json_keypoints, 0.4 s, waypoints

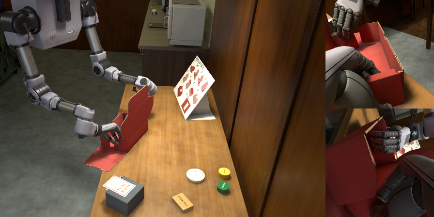R 485 -79 837, 55 29 -79, -18 96 22, 0, tips 15 36 124, 21 49 125, 5 52 125, -11 54 121, -28 49 109. L 389 144 817, -34 -15 -93, -23 97 -8, 28, tips 15 -25 124, 22 -68 125, 5 -68 126, -13 -69 121, -33 -69 109. Base. Camera 1299 -1112 1763, -42 77 -49, 86 50 5
{"right": {"points": [419.6, -113.4, 931.6, 486.8, -88.7, 834.8, 483.1, -69.3, 839.2], "thumb": [14.7, 35.5, 124.4], "index": [20.6, 49.5, 125.4], "middle": [5.0, 52.0, 124.8], "ring": [-11.4, 54.3, 121.5], "little": [-28.4, 48.5, 109.1]}, "left": {"points": [429.9, 162.3, 928.3, 383.6, 167.2, 815.1, 394.9, 120.5, 818.7], "thumb": [15.2, -25.1, 124.4], "index": [22.4, -68.4, 125.5], "middle": [5.0, -68.4, 125.5], "ring": [-12.7, -68.6, 121.3], "little": [-32.7, -69.0, 109.1]}, "base": [0.0, 0.0, 0.000]}

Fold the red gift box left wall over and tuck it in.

{"right": {"points": [419.6, -113.5, 931.3, 487.2, -90.8, 834.1, 482.8, -67.4, 839.5], "thumb": [14.9, 32.4, 123.5], "index": [21.0, 52.9, 124.8], "middle": [5.0, 56.3, 124.4], "ring": [-11.5, 58.3, 121.4], "little": [-29.0, 52.8, 109.1]}, "left": {"points": [429.8, 162.3, 928.0, 383.6, 167.1, 814.8, 394.9, 120.5, 818.4], "thumb": [15.4, -24.5, 124.4], "index": [22.8, -67.7, 125.5], "middle": [5.0, -68.3, 125.1], "ring": [-12.2, -68.2, 121.3], "little": [-33.0, -68.8, 109.1]}, "base": [0.2, 0.0, 0.000]}
